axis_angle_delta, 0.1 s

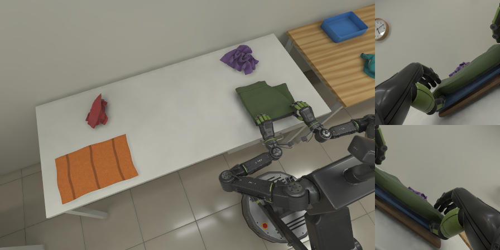R 465 -137 854, 80 5 -60, 60 7 80, 31, tips 15 26 123, 21 73 125, 4 72 125, -13 71 122, -27 74 109. L 475 68 857, 79 -15 -59, -58 11 -81, 30, tips 15 -27 123, 21 -72 125, 4 -72 125, -13 -72 121, -27 -73 109. Base. Camera 81 685 2066, 40 -15 -90, -39 -92 -2

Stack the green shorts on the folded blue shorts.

right position: -0.1 0.0 -0.2; rotation: -0.31 0.95 -0.09 0.3; gripper: 4.1; thumb: -0.1 -1.1 0.1; index: 0.0 0.0 0.0; middle: 0.0 0.0 0.0; ring: 0.0 0.0 0.0; little: 0.0 0.0 0.1
left position: 0.0 0.0 -0.3; rotation: 0.47 0.87 -0.15 0.2; gripper: 4.3; thumb: -0.2 1.3 0.2; index: 0.0 0.0 0.0; middle: 0.0 0.0 0.0; ring: 0.0 0.0 0.0; little: 0.0 0.0 0.0
base: 0.0 0.0 0.0
